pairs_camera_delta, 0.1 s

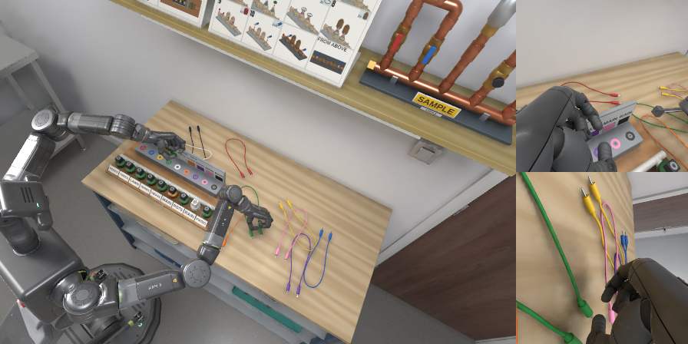R 13 240 1233, 10 92 37, 97 -18 18, 8, tips 18 30 107, 18 63 108, 6 43 74, -10 40 66, -21 39 60. L -307 -59 1154, 43 81 40, -66 58 -48, 7, tips 18 -31 107, 18 -63 108, 6 -43 74, -10 -40 66, -22 -39 60. Base. Camera 2035, 10 -55 -83

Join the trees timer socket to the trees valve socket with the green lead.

R: position x=+0 y=+3 z=+5 rotation rx=-0.1 ry=-0.1 rz=-0.9 grip=+1 thumb thumb_x=+0 thumb_y=+1 thumb_z=+0 index index_x=+0 index_y=+0 index_z=+0 middle middle_x=+0 middle_y=+0 middle_z=+0 ring ring_x=+0 ring_y=+0 ring_z=+0 little little_x=+0 little_y=+0 little_z=-1 | L: position x=+0 y=+0 z=+0 rotation rx=+0.0 ry=+0.0 rz=+0.0 grip=+1 thumb thumb_x=+0 thumb_y=+0 thumb_z=+0 index index_x=+0 index_y=+0 index_z=+0 middle middle_x=+0 middle_y=+0 middle_z=+0 ring ring_x=+0 ring_y=+0 ring_z=+0 little little_x=+0 little_y=+0 little_z=+0 | base forward=+0 left=+0 turn_left=+0.0
